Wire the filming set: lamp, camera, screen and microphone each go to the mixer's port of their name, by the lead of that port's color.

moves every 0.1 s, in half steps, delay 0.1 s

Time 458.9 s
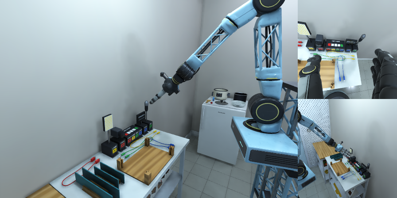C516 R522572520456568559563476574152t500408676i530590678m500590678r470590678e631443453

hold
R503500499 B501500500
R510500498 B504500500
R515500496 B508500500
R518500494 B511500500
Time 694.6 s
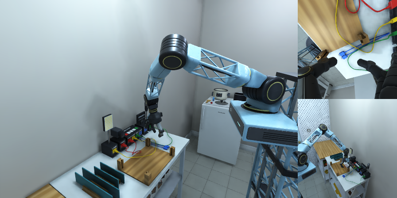C516 R520643519520598505462503593056t500459664i530624657m500539666r470625657e527500429

R533500519506536492500
R534502521508536491500
R536502522508536491500
R538502523508536491500
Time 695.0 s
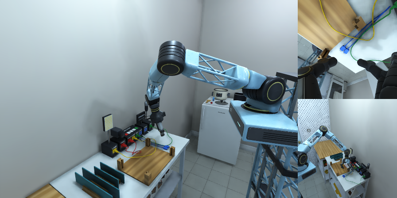C516 R527643523527596504489499599056t500459664i530624657m500539666r470625657e524507429

R541504522510536491500e489538500
R543508523511536489500e488544502
R542518524510534491500e488548508
R536542522507524494500
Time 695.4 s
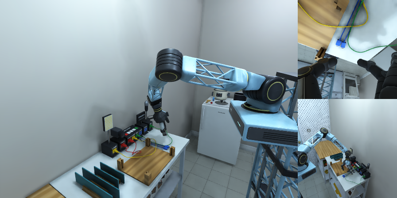C516 R535645528534594503515491598056t500459664i530624657m500539666r470625657e522515430

R530566517503510497500
R516572509501502498500
R506560502e492546514
R500534500e496526498
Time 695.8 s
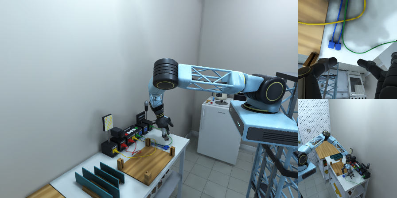C516 R540658531536593502520490597056t500459664i530624657m500539666r470625657e520526435

R499512497e499510497
Re500500500
hold
R499502502
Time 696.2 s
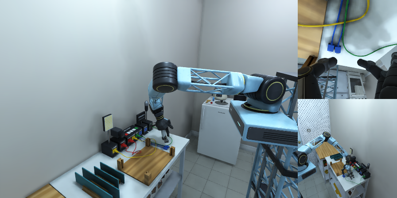C516 R539660530536593503520490597056t500459664i530624657m500539666r470625657e520527435

R493512506
R485522509
R481530514
R483530514
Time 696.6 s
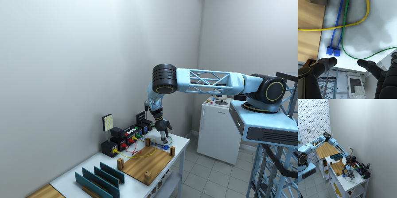C516 R537664532536593503520490597056t500459664i530624657m500539666r470625657e519530437

R490526509
R495518502
R498510499
hold
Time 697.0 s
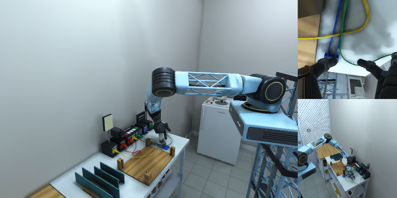C516 R535668533536593503520490598056t500459664i530624657m500539666r470625657e519534439

hold
R503500499
hold
R500502500
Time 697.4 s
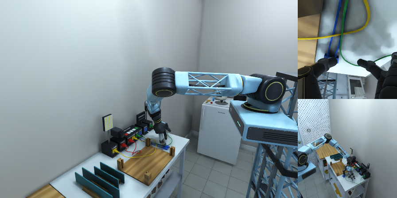C516 R536668533536593503520490597056t500459664i530624657m500539666r470625657e519533439

R500504500
R500506500
R500506500
R500500500
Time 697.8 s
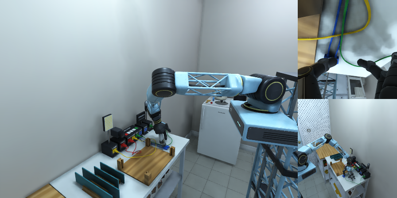C516 R535669533535593503520490598056t500460664i530624657m500539666r470625657e519534439

R502498501
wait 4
R500500500
R500502500
R500504500
R500506500
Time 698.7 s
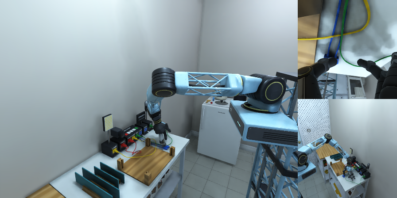C516 R535669533536593503520490598056t500459664i530624657m500539666r470625657e519534439

R500508500
R500500500t500499500
R502498501
hold
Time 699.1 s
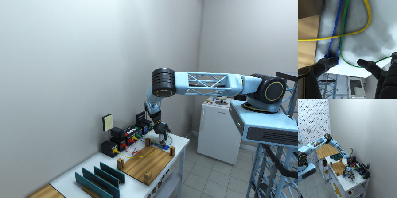C516 R535669533535593502520490598056t500460664i530624657m500539666r470625657e519534440

hold
hold
hold
R499496497504502511500
R497492497507504525500
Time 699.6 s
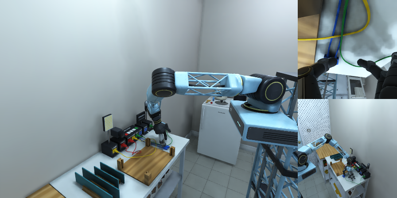C516 R535669533535594503520490597056t500459664i530624657m500539666r470625657e519532439

R495490496508504532500
R495496496508504532500e508434521
R495502496508504527500
R497504497506504522500
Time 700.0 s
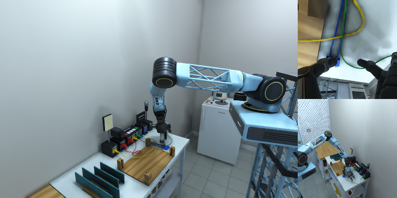C516 R534668532517598507524489596056t500459664i530624657m500539666r470625657e520521442

R501506498503502512500
R501508498502500505500
R498506499
R500504500
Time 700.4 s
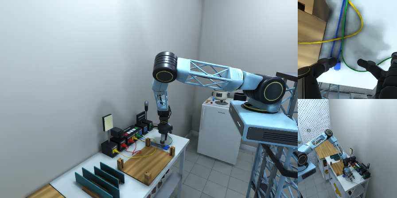C516 R534669532506599510527489596056t500460663i530624657m500539666r470625657e521516446

R504502502
R506502501t500499501
R512502498
R516502498
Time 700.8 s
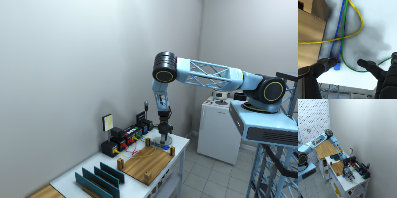C516 R534670532506599510527489596055t500460663i530624657m500539666r470625657e521516446

R522502499
R526502500t500499501
R526500500
R526500500t500499501e499502502
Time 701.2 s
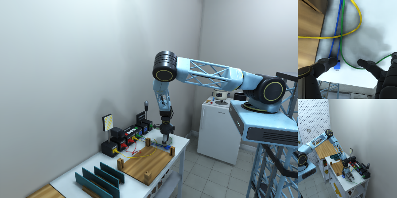C516 R539670532506599510527489596056t500459664i530624657m500539666r470625657e521515448

R527500498e499504502
R524500499
R522500501t500501499
R520500500
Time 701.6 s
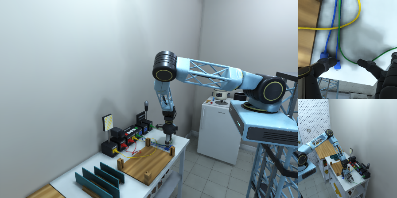C516 R544670532506599510527489596057t500458665i530624657m500539666r470625657e521515449

R513500499
R509500499
hold
hold
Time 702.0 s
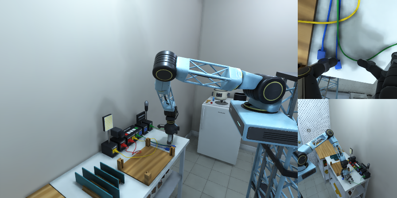C516 R547670532506599510527489596056t500460664i530624657m500539666r470625657e521515450

hold
R506500502
R511500505
R515500504
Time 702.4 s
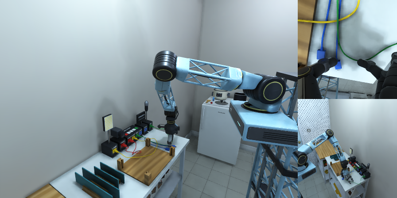C516 R547670532507599510527489596056t500460664i530624657m500539666r470625657e521515450

R517500505
R514500504
R510498502
R502490501
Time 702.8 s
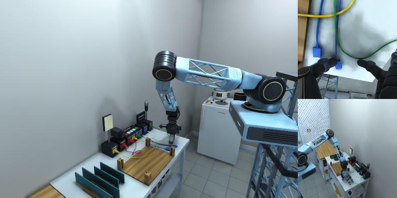C516 R550670533507599510527489596056t500460664i530624657m500539666r470625657e521515452

R498484499e502490494
R498488499e501494492
hold
hold
